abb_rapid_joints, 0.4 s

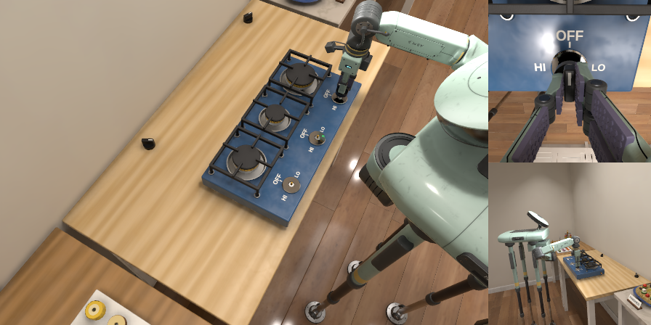R joints 100 110 -65 124 -59 98 11, 523 -178 122, 0 0 -100, 34 -94 0, 11. Torso joints 605. Base. Camera 138 553 983, 38 -32 -87, -65 -76 0
MoveAbsJ [99.6,110.5,-65.3,123.6,-59.2,97.6,10.5], vmax, fine, tool0;
g_MoveTo 10.9;
Set_torso [604.9];
Set_base [0.0,0.0,0.0];

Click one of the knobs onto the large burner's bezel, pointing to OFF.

MoveAbsJ [99.6,110.1,-65.8,124.0,-59.6,97.2,10.5], vmax, fine, tool0;
g_MoveTo 0.3;
Set_base [0.2,0.1,0.0];
